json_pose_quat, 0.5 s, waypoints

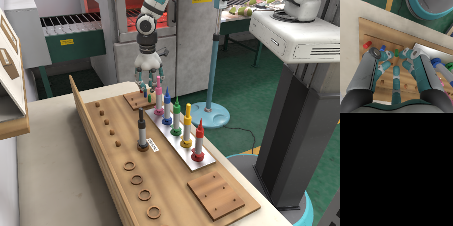R 564 -35 95, 0 0 -100, 22 98 0, 30, tips 0 -23 146, 22 -7 146, 14 19 147, -13 19 147, -22 -7 146. Base. Camera 554 879 588, -7 -82 -56, -100 8 1
{"arm": {"position": [0.564, -0.035, 0.095], "rotation": [0.002, -0.110, -0.994, 0.000], "gripper": 0.030, "thumb": [0.000, -0.023, 0.146], "index": [0.022, -0.007, 0.146], "middle": [0.014, 0.019, 0.147], "ring": [-0.013, 0.019, 0.147], "little": [-0.022, -0.007, 0.146]}, "base": [0.000, 0.000, 0.000]}

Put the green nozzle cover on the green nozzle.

{"arm": {"position": [0.564, -0.033, 0.045], "rotation": [0.001, -0.111, -0.994, 0.000], "thumb": [0.000, -0.024, 0.146], "ring": [-0.013, 0.018, 0.147], "little": [-0.021, -0.007, 0.147]}}
